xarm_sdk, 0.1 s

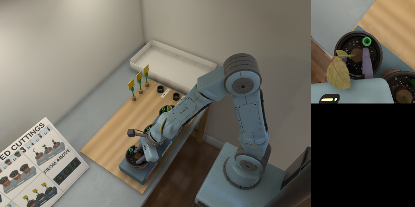R 455 237 915, 45 51 -73, 76 -65 1, 37. Base. Camera 114 556 1797, 37 -50 -78, -83 -55 -4
arm.set_servo_cartesian([455.3, 236.9, 914.6, 178.9, -43.1, 50.4])
arm.set_gripper_position(439)
base.move(0.0, 0.0, 0.0)

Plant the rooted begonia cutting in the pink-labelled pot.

arm.set_servo_cartesian([455.8, 235.9, 915.1, 178.9, -43.1, 50.4])
arm.set_gripper_position(509)
